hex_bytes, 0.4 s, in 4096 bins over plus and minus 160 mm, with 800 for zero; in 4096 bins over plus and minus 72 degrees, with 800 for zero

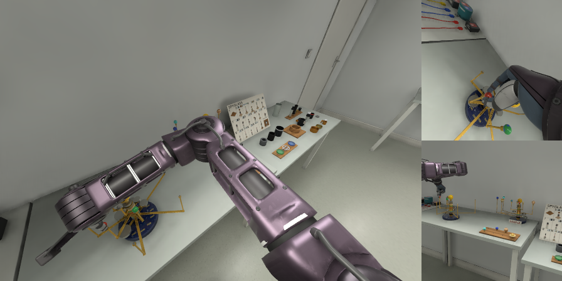R -308 438 167, 4 100 -3, -83 5 56, 5, tips 14 25 104, 13 49 105, 6 37 56, -8 35 50, -18 34 46. Base. Camera 639, 0 63 78, 100 0 0

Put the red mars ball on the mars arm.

7F780B84E800800800FFF800800800800800800800800800800800800800800800800800800
